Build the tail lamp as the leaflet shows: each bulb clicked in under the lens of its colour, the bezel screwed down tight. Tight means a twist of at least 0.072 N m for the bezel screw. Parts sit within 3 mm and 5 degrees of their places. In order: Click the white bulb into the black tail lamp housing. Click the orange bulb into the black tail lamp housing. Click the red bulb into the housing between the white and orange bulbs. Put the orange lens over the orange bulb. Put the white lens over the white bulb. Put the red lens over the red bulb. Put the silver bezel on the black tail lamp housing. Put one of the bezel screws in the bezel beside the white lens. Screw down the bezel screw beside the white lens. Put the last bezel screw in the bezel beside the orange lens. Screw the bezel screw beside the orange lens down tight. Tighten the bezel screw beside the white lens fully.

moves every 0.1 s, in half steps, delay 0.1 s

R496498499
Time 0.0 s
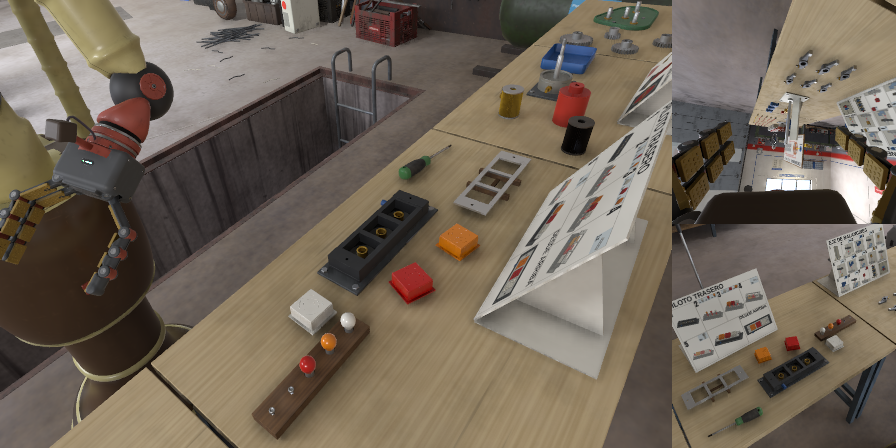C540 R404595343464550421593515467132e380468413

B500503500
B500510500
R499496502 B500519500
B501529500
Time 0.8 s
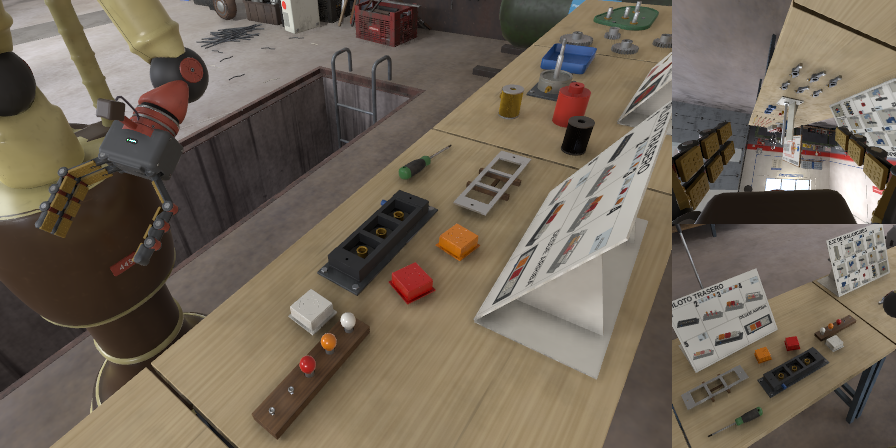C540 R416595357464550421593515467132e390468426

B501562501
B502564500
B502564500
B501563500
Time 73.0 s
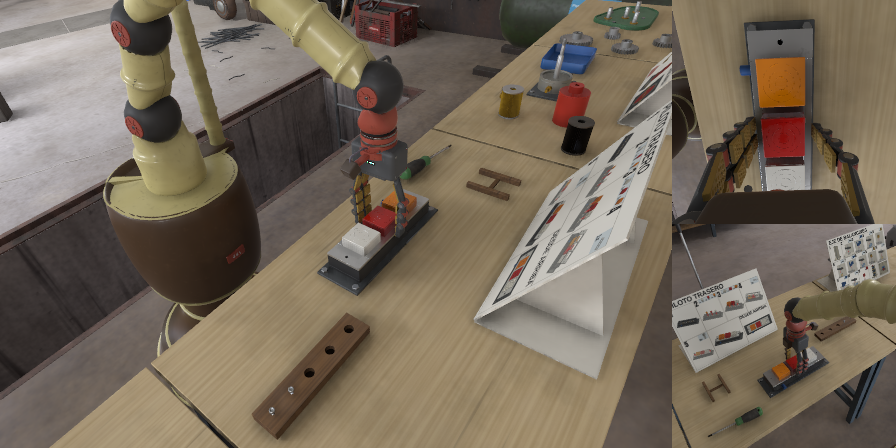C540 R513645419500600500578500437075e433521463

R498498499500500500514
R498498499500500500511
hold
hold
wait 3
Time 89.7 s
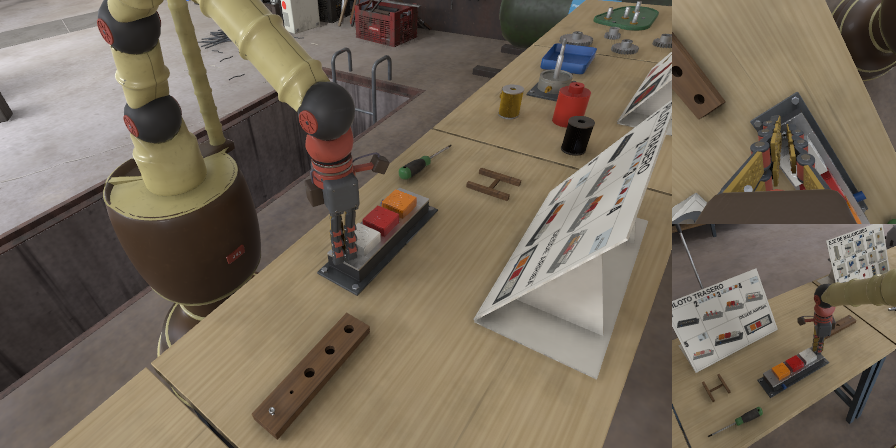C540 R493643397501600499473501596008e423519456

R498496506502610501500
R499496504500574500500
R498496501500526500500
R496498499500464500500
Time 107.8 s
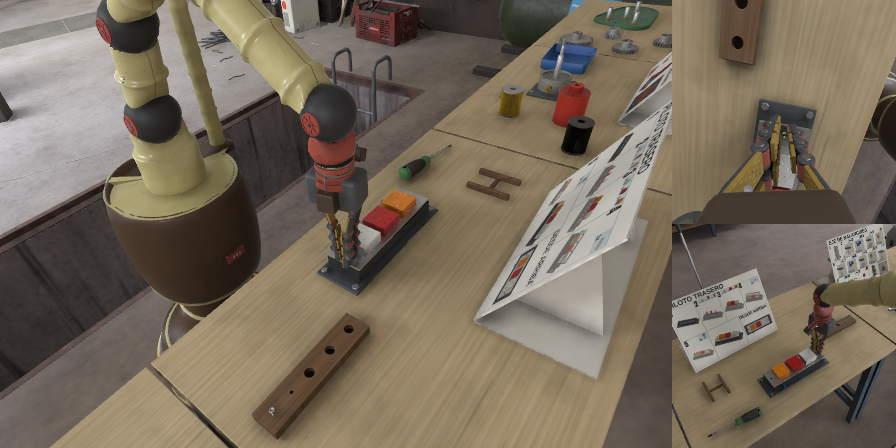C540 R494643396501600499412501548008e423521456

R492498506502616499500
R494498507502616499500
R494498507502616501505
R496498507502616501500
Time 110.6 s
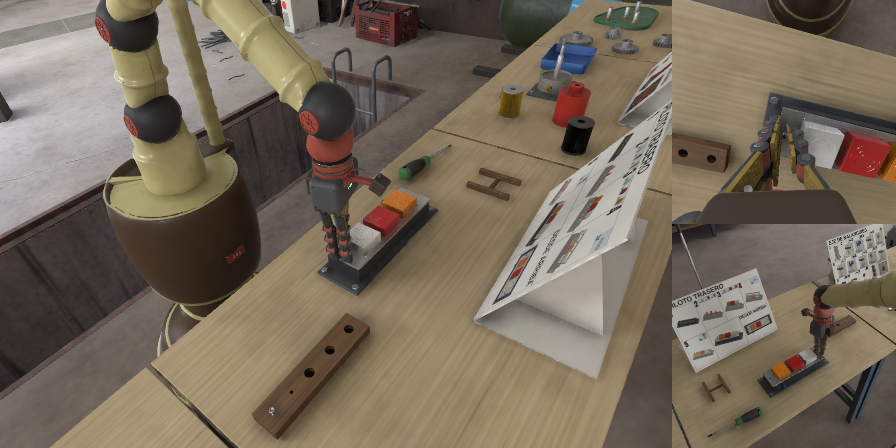C540 R493643398500600500542500591010e423520457

hold
hold
hold
R499498498500454500500
R497498495498408499500
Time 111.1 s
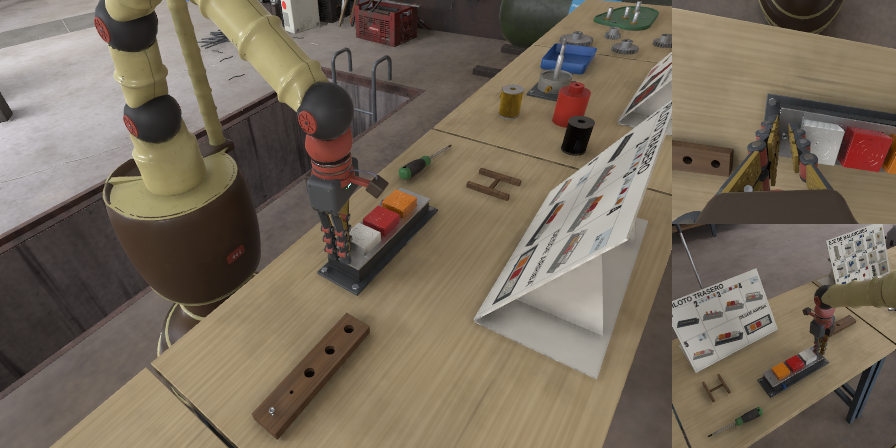C540 R493643398501600500546500589013e422520457

R498498493498386501500
R495498494498386501500
R500498494500386500500
R500498494500386500494
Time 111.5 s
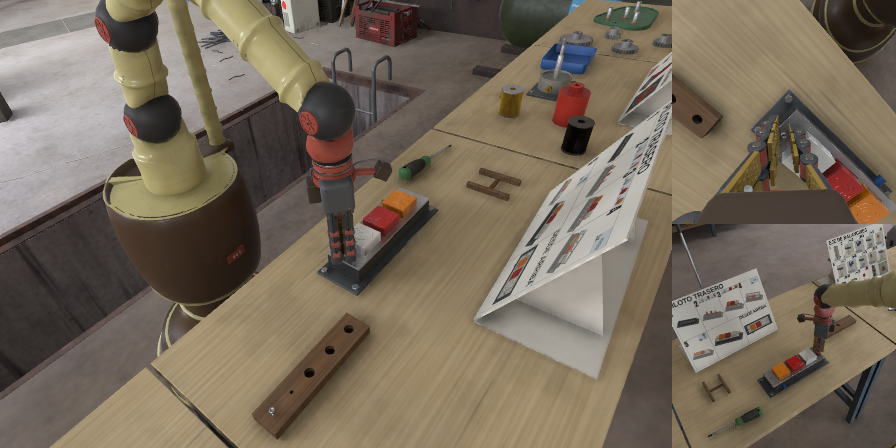C540 R493643397500600499477501597013e423521456

R502498494500384500500
R501498496498392499500
R501498498498430499500
R498498499500480500500
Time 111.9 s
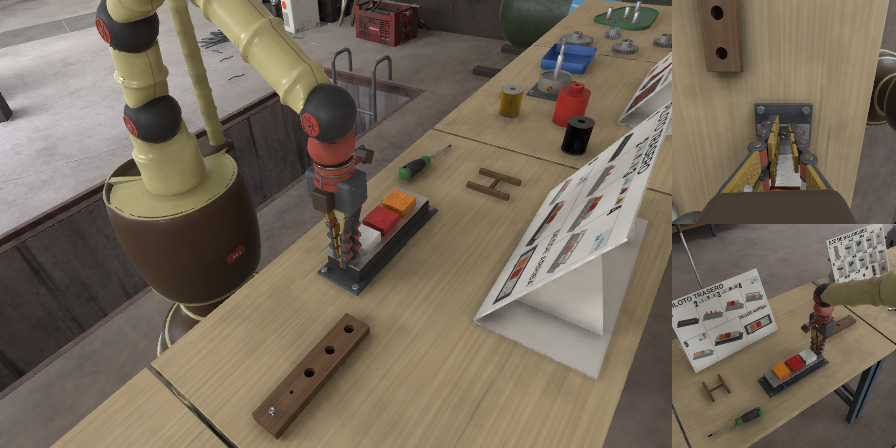C540 R494643396500600500414500551011e423521456

R495498503500540500500
R493498504501588498500
R492498506501610498497
R492498506502616501500
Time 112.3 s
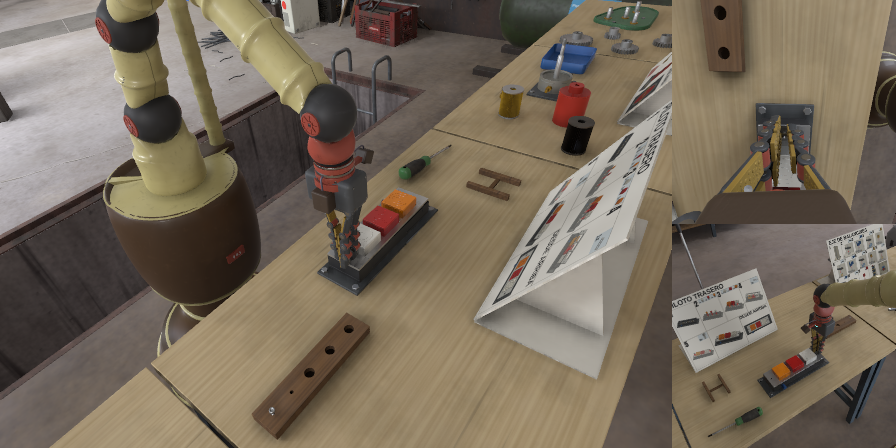C540 R494643396501600499424501565008e423521456

R494498507502616501500
R496498507502616499505
R496498507501614498500
R498498506502608501500
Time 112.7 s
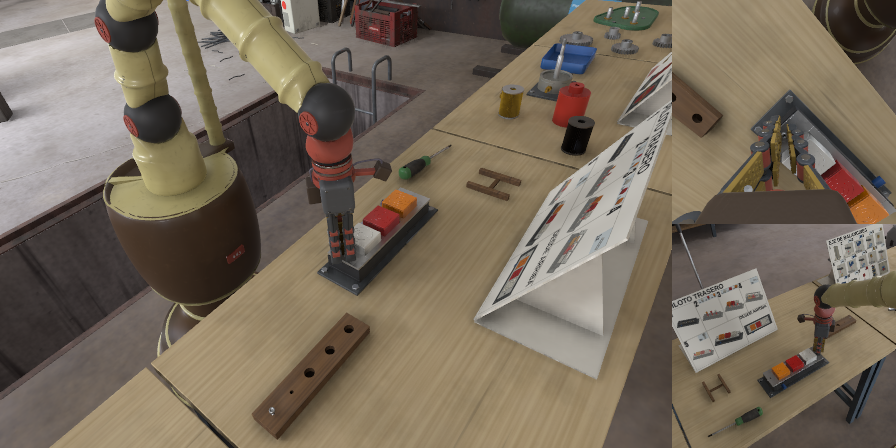C540 R493643397501600499495501600008e422521457

R499498504502570501500
R499498502500520500500
R499498498500460500500
R497498495500414500500
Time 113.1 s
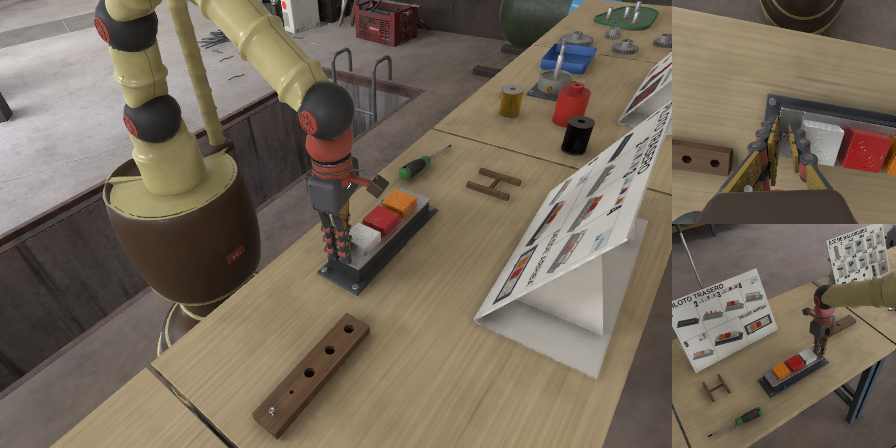C540 R493643398500600500544500590013e422520457

R496498493498390499500
R498498493498384499500
R497498495500384500500
R500498494500386500494
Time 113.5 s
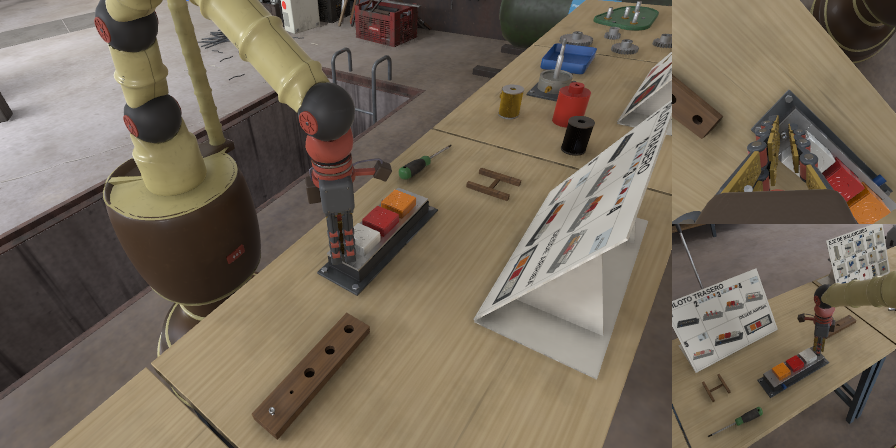C540 R493643397501600499477501597013e423521456

R502498494498386499500
R504498495498392499500
R501498498500430500500
R498498501500480500500
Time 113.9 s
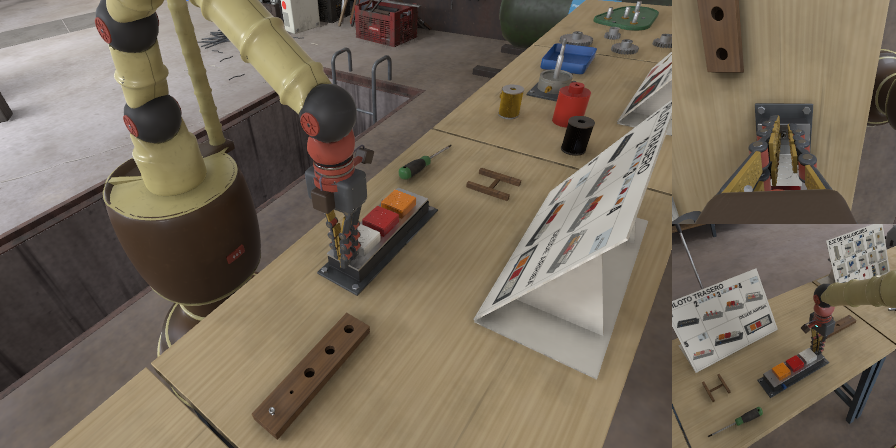C540 R494643396501600499414501551009e423521456

R493498502500540500500
R493498504500586500497
R492498506502610501500
R492498506502616499500
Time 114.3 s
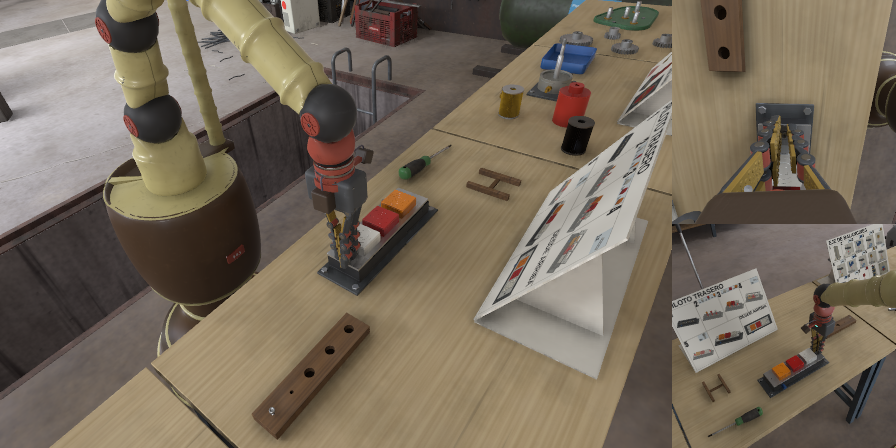C540 R494643396501600499424501565008e423521456

R494498507502616499500
R496498507500616500505
R496498507502614501500
R498498506502606501500
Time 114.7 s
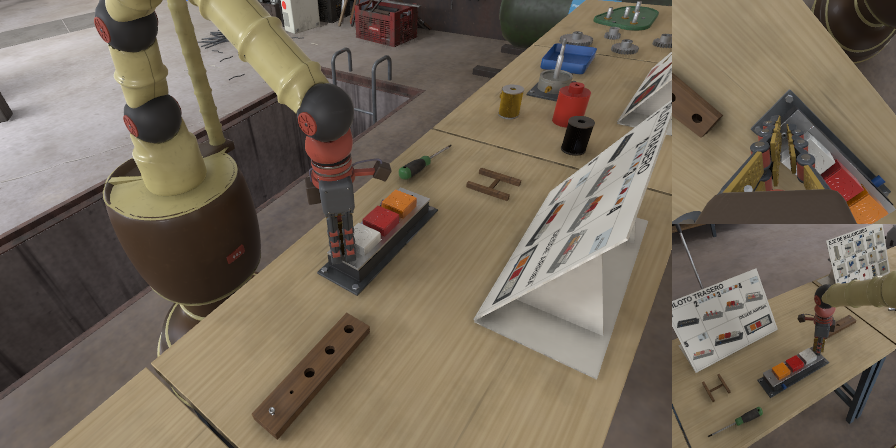C540 R493643397501600499496501600008e422521457

R499498504502570501500
R498498501500522500500
R496498499500460500500
R497498497500412500500
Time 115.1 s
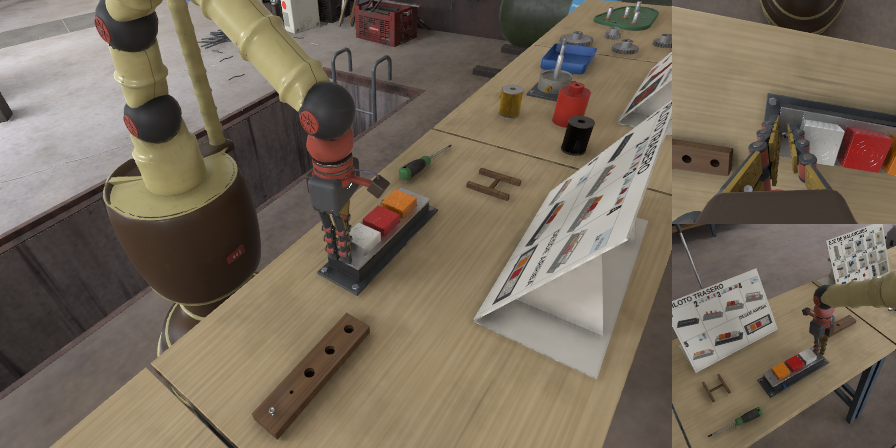C540 R493643398500600500544500590013e422521457

R498498493500390500500
R498498491498386499500
R498498493498384499500
R499498496498384499494
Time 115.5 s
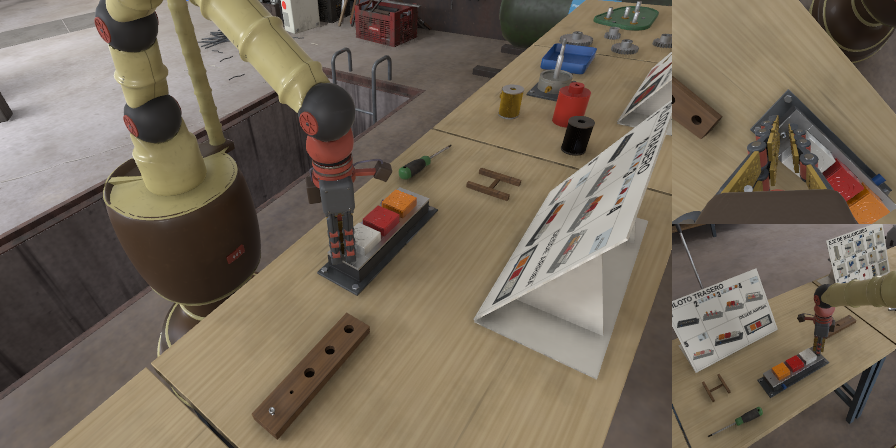C540 R493643397500600500477500597013e423521456

R502498494500386500500
R504498495500394500500
R501498496498430499500
R499498498498478499500
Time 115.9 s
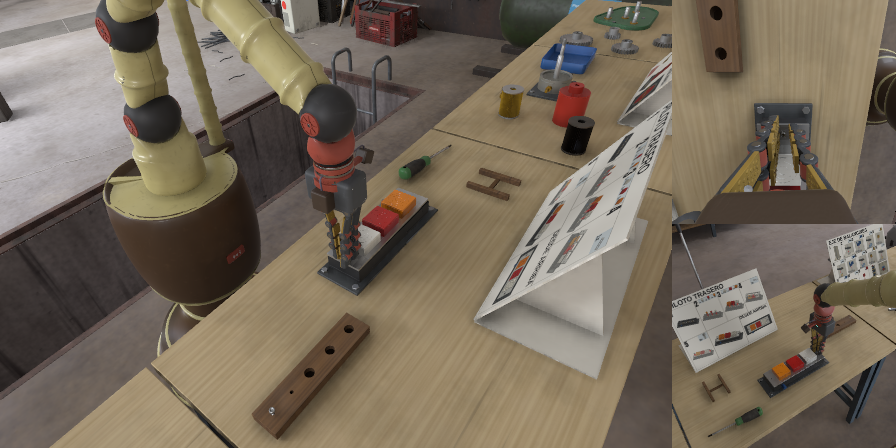C540 R494643396500600500414500552013e423521456

R496498501500540500500
R493498504501588498500
R492498506501610498500
R492498506502614501497
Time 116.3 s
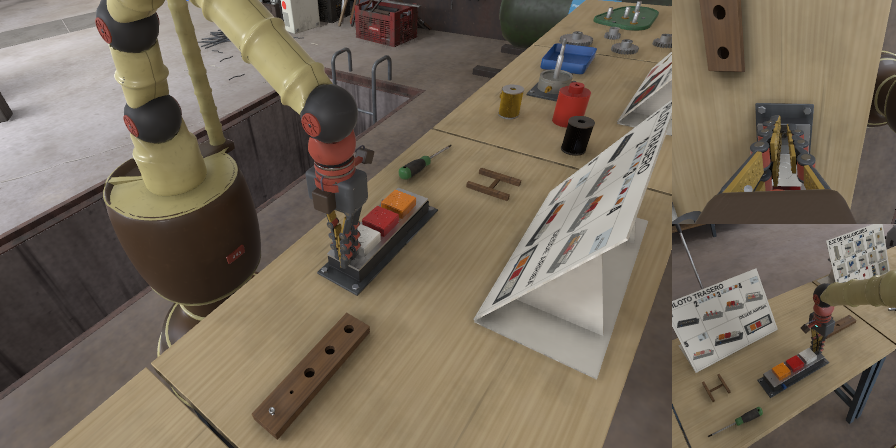C540 R494643396501600499424501565008e423521456

R494498507502614501505
R494498507502616501515
R496498507501616498505
R498498508500608500500
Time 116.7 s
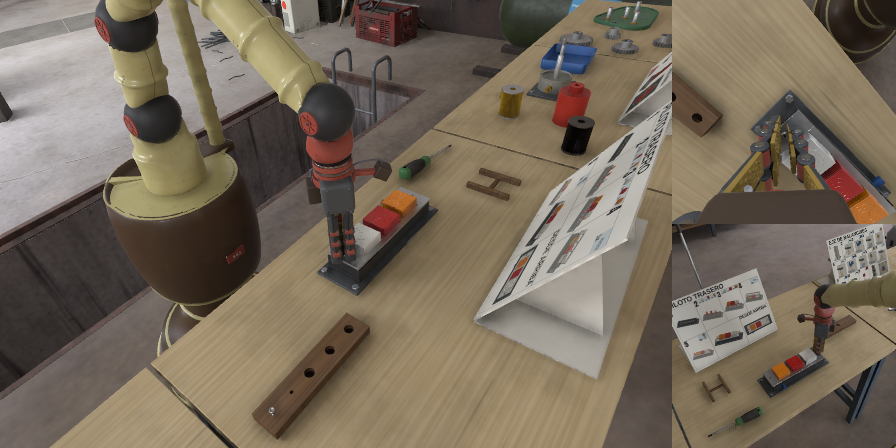C540 R493643397501600499495501600008e422521457

R499498504500568500500
R499498502502520501500
R499500498500460500500
R497500495500414500500
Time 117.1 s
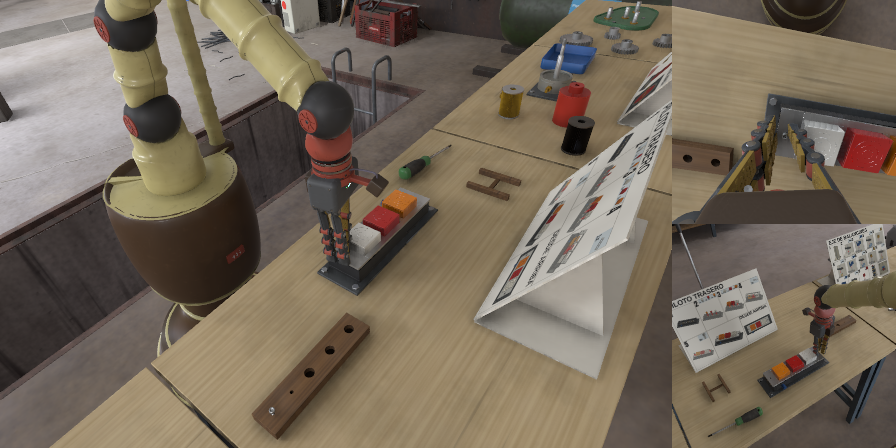C540 R493643398501600499544500590021e422520457

R497500495500390500500
R498498493500384500500
R498498493498384499500
R500498494498384499494
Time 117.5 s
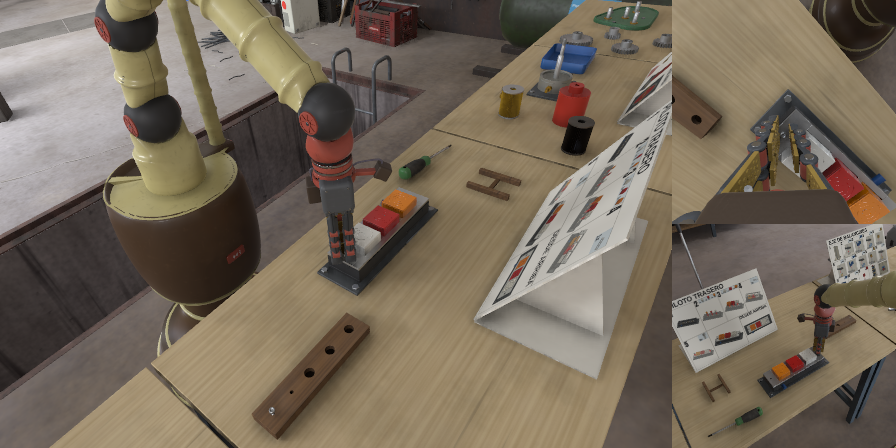C540 R493643397501600500477500597013e423521456

R502498494498386499500
R504498495500394500500
R501498496500430500500
R499498498500478500500
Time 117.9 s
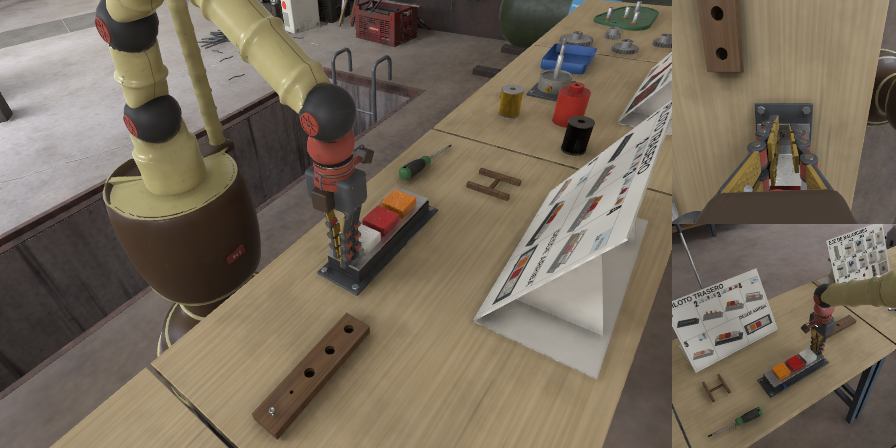C540 R494643396501600500414501552013e423521456

R493498502500540500500
R491498503500588500500
R490498505500612500497
R492498506500616500500
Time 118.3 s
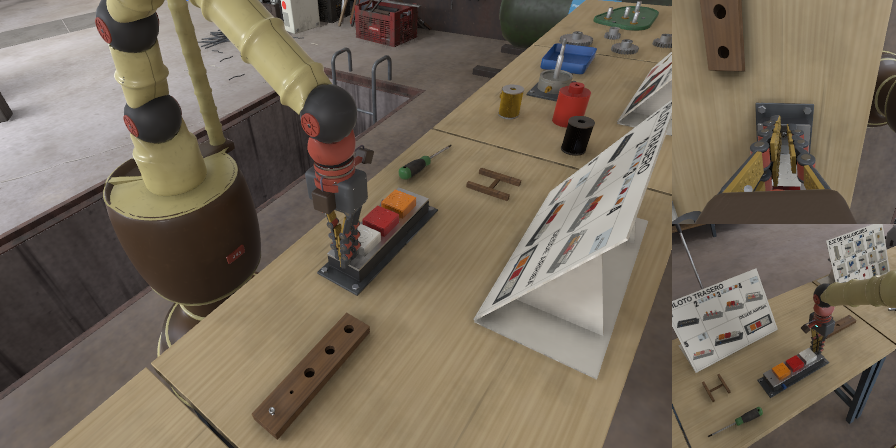C540 R494643396501600500424501565008e423521456

R494498507502616501500
R494498507502616499505
R496498507501616498500
R496498507500608500500
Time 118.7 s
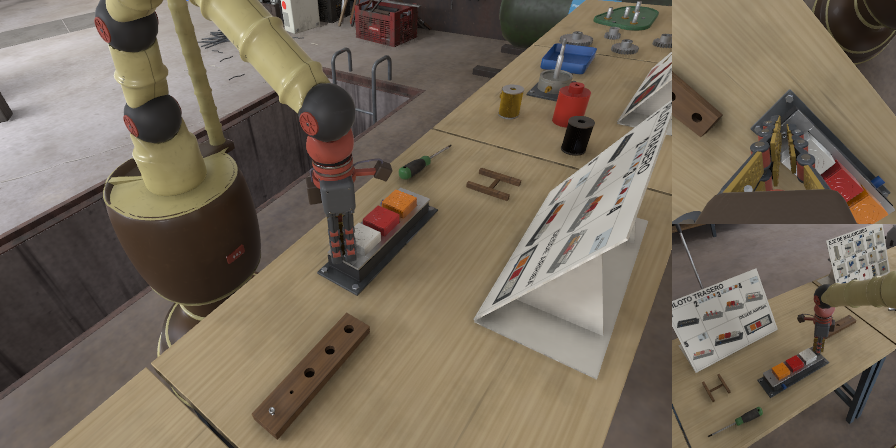C540 R493643397501600500495500600008e422521457

R497498503502570501500
R498498501502530501500
hold
hold
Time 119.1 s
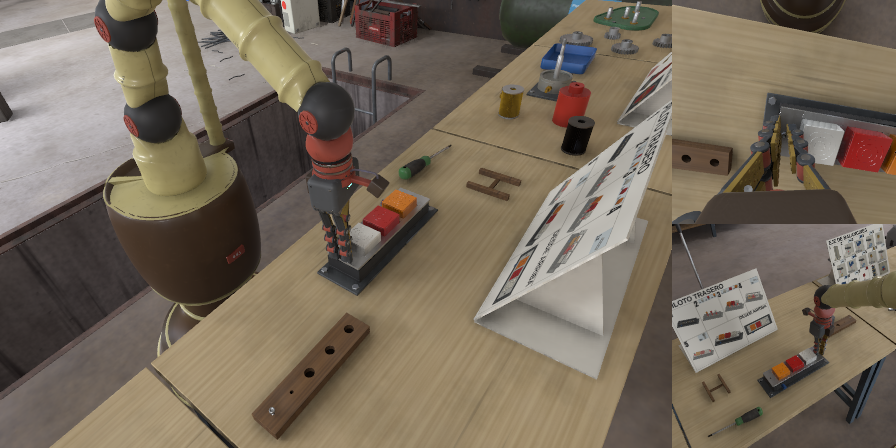C540 R493643398501600500545500589007e422521457

hold
hold
hold
R498498501
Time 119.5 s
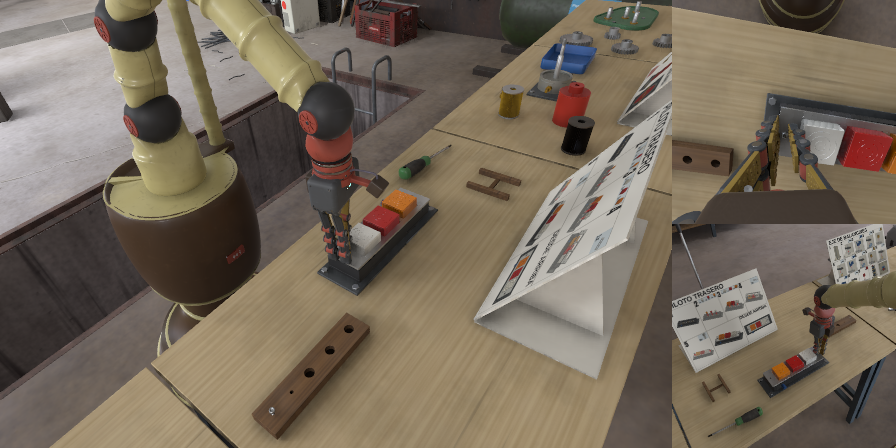C540 R493643398501600500545500589013e422521457

hold
hold
R496498499500454500500
R497498495500408500500
R496498493498386499500
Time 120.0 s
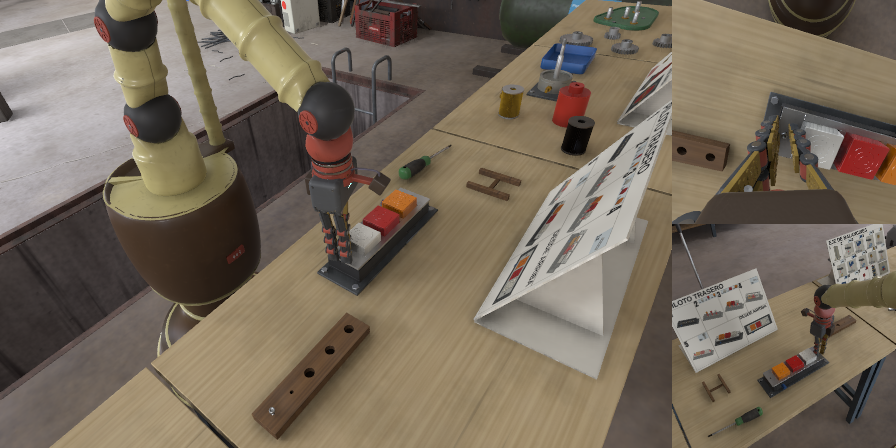C540 R493643398501600500527500596013e422521457

R498498493498386499500
R498498493498386499500
R500498494499386502494
R502498494499386502500
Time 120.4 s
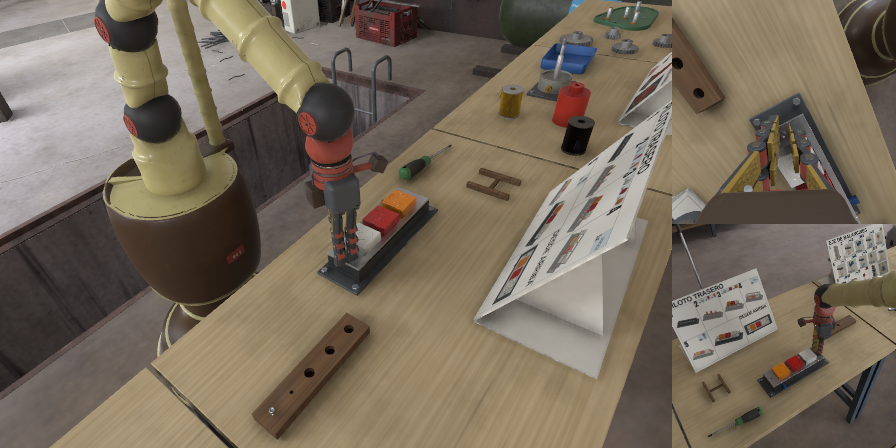C540 R493643397501600500448501586013e423521456

R504498495498392499500
R501498496499430498500
R498498499500480500500
R496498501500540500500
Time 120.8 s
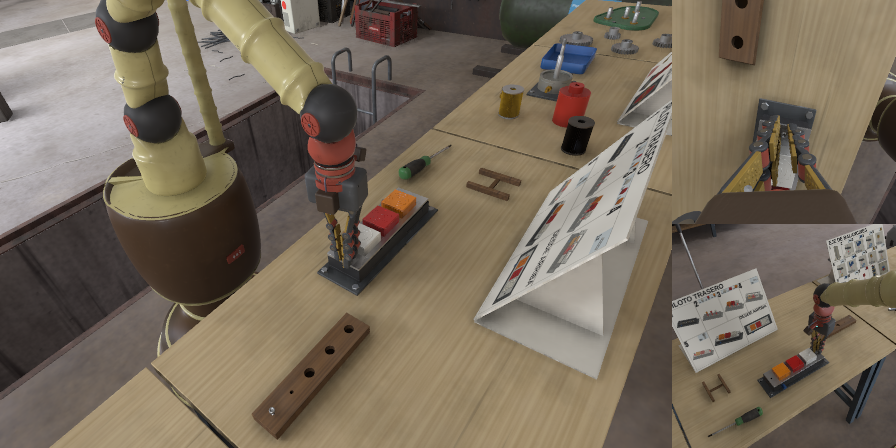C540 R494643396501600499409501541008e423521456

R493498504500586500500
R492498506501612498500
R492498506502616499497
R494498507502614501500
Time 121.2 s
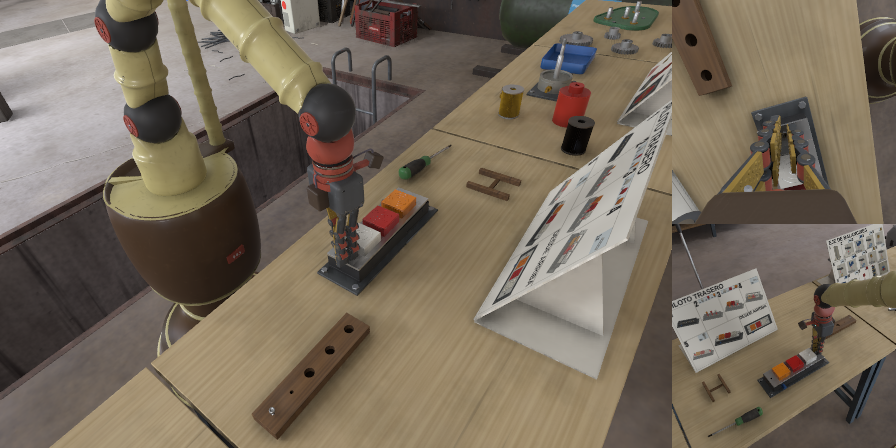C540 R493643396501600499448501585008e423521456

R496498507502614501504
R496498507500614500500
R498498506500608500500
R499498504502570501500
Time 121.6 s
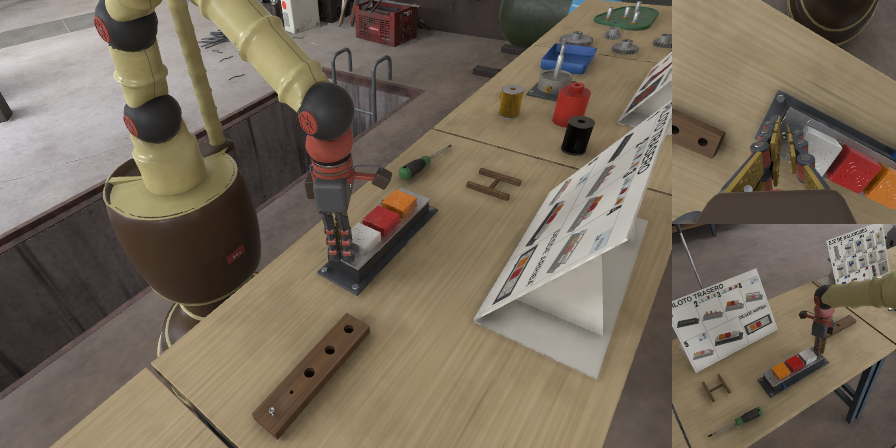C540 R493643398501600499525501597008e422521457

R498498501502520501500
R497498497500460500500
R495498496498414499500
R495498494498390499500
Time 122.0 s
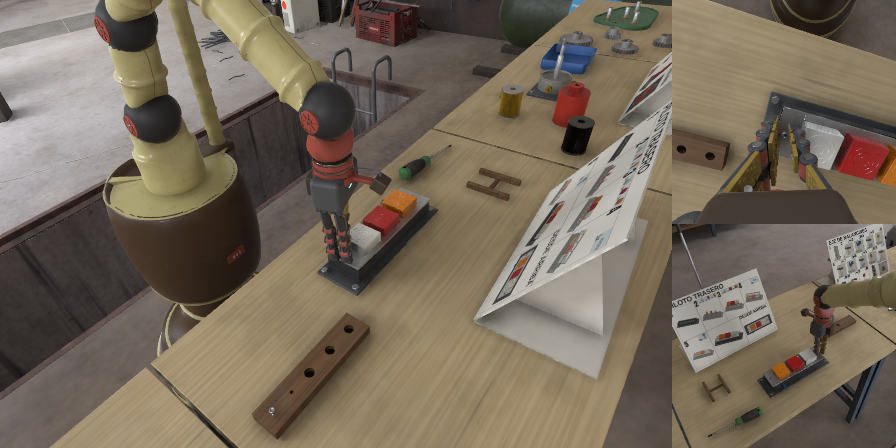C540 R493643398500600499527500596012e423521457

R498498493500384500500
R500498492500384500500
R502498494500386500495
R502498494498386499500
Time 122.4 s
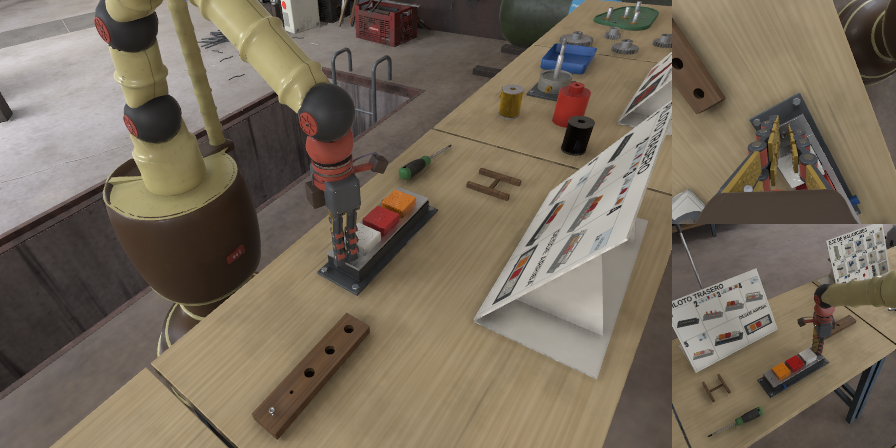C540 R493643396501600500449501586012e423521456

R502498494498392499500
R501498496498430499500
R499498498500480500500
R496498501500540500500
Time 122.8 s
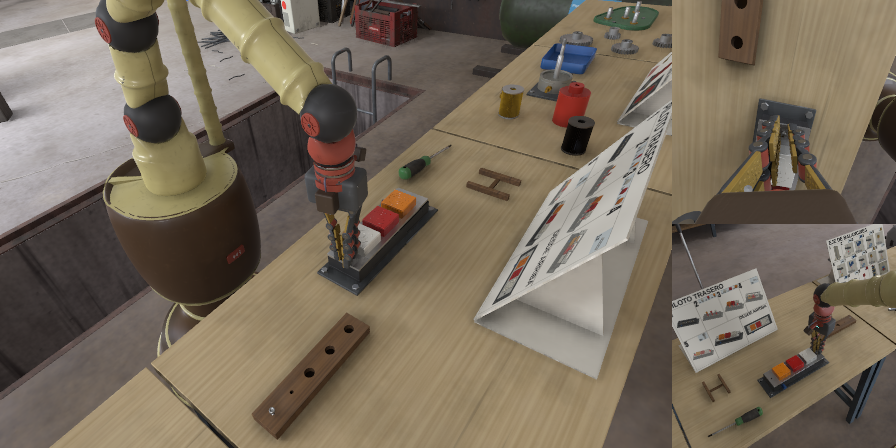C540 R494643396501600499409501541008e423521456

R493498504500586500500
R492498506500610500500
R492498506502616499497
R494498507502616499500
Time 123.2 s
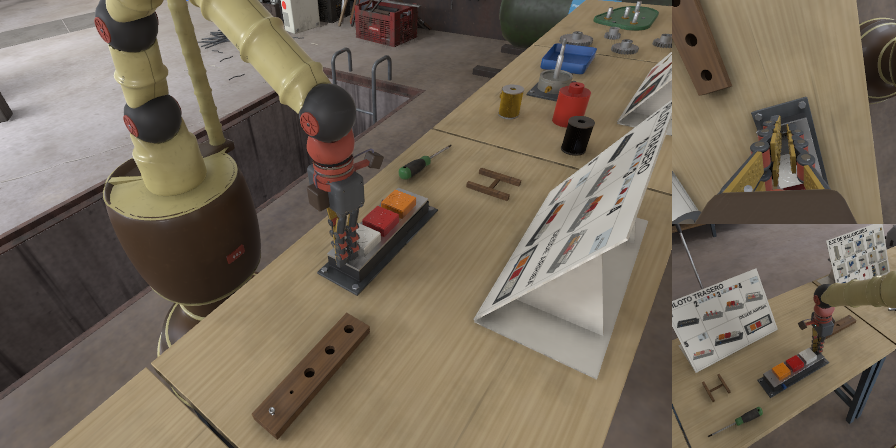C540 R493643396501600499447501585008e423521456

R494498507502614501505
R496498507502614501500
R498498506500606500500
R497498503500570500500
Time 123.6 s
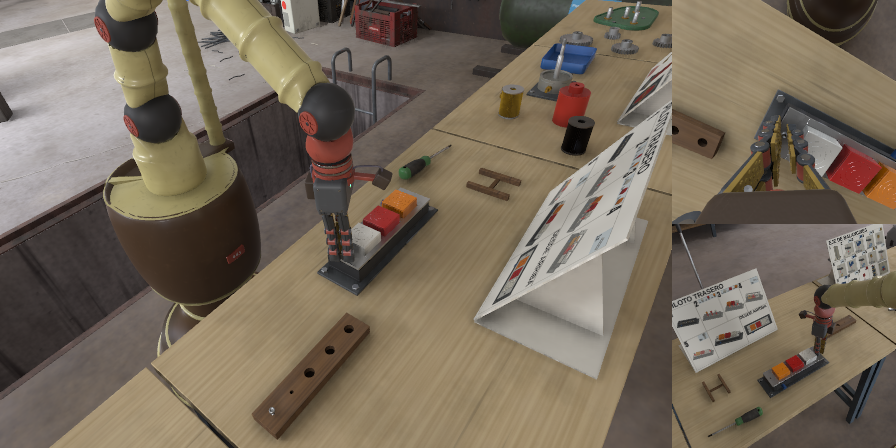C540 R493643398501600500525500597007e422521457

R498498501
hold
hold
R498498501500500500500
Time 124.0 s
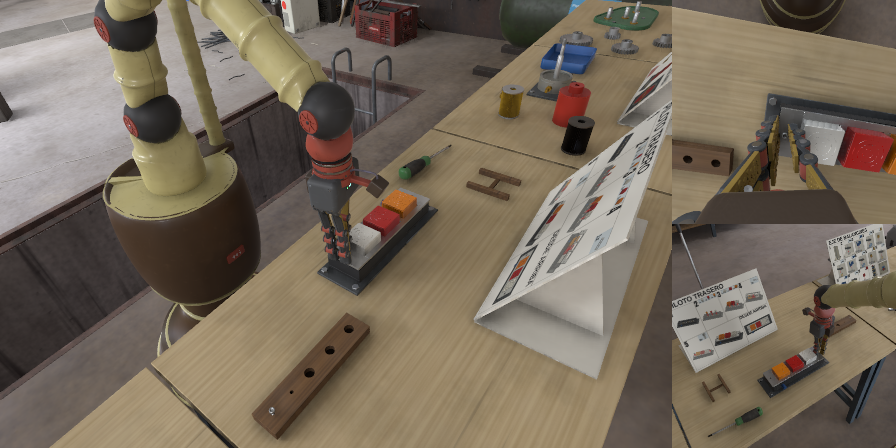C540 R493643398501600499545500589013e422521457

hold
hold
R498476501
R495456494500498500509
R487448465501486498500
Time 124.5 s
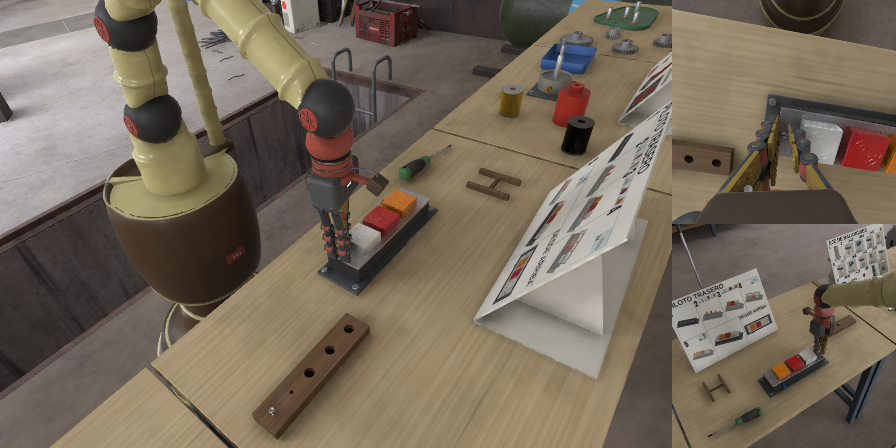C540 R493641398500600500545500589013e422520457

R474462434500474500500
R465480406500460500500
R464492397500450500500
R464496397500442500500
